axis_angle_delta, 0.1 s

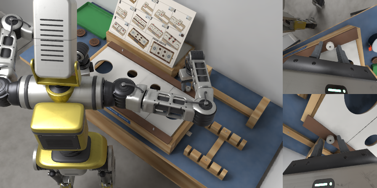R 263 -520 977, 1 0 -100, -23 97 0, 45. L 288 -34 976, 0 0 -100, 97 24 0, 45. Base. Camera -663 -250 2208, 58 -3 -81, -1 -100 3

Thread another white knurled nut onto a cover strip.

right position: 0.0 0.2 1.9; rotation: 0.27 0.65 0.71 0.7
left position: 0.2 0.2 1.9; rotation: 0.00 0.00 1.00 0.5
base: 0.0 0.0 0.0
